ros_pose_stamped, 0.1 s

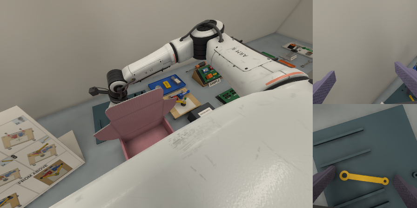R 465 -3 21, 14 22 -97, 84 -55 0, 126. L 406 295 513, 77 -58 -28, -63 -77 -13, 128. Base. Head -30 54. Camera 133 -37 510, 50 -30 -81, -51 -86 0
right_pose: {position: {x: 0.4654, y: -0.0026, z: 0.0213}, orientation: {x: -0.872, y: -0.472, z: -0.116, w: 0.062}}
right_gripper: {position: 0.1261}
left_pose: {position: {x: 0.4065, y: 0.2954, z: 0.5134}, orientation: {x: 0.740, y: -0.305, z: 0.581, w: 0.150}}
left_gripper: {position: 0.1280}
base: {forward: 0.0000, left: 0.0000, turn_left: 0.000}
head: {pan: -0.530, tilt: 0.947}

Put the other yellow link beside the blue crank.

right_gripper: {position: 0.0890}
base: {forward: 0.0001, left: 0.0001, turn_left: 0.000}
